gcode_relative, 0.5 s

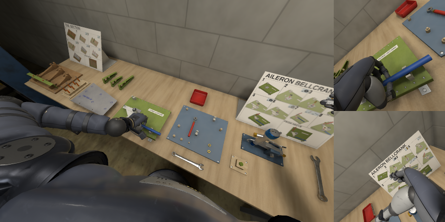R 462 -384 359, 58 69 -43, 63 -72 -29, 96, tips 15 -12 123, 21 106 124, 4 106 125, -13 107 122, -28 104 102. L 353 232 34, 4 -1 -100, -99 13 -4, 2, tips 18 -34 106, 18 -57 108, 6 -45 63, -10 -42 56, -22 -42 51. Base. Head 17 56. Camera 118 20 613, 54 16 -83, 29 -96 0

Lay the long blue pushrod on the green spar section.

T2 G91 G1 X0.1 Y-0.1 Z-4.8 A0.0 B0.0 C0.0 S0.0
T2 M100 (index) 0.0 -1.5 1.1
